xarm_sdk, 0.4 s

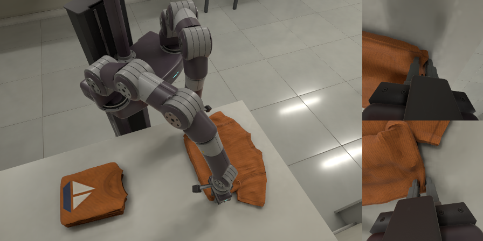R 535 -187 816, 1 0 -100, 82 -57 1, 19. L 283 -1 815, 0 0 -100, -83 57 0, 19. Base. Camera 583 -497 1732, -34 47 -82, 81 58 0
right.set_servo_cartesian([534.8, -187.0, 815.7, 179.6, -0.2, 55.5])
right.set_gripper_position(175)
left.set_servo_cartesian([282.8, -1.3, 815.2, -179.8, 0.1, -124.4])
left.set_gripper_position(173)
base.move(0.0, 0.0, 0.0)

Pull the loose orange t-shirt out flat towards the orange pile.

right.set_servo_cartesian([531.8, -185.0, 813.7, 179.7, -0.1, 55.0])
right.set_gripper_position(60)
left.set_servo_cartesian([286.0, -2.9, 813.9, -179.9, 0.2, -124.4])
left.set_gripper_position(56)
base.move(0.1, -0.1, 0.0)
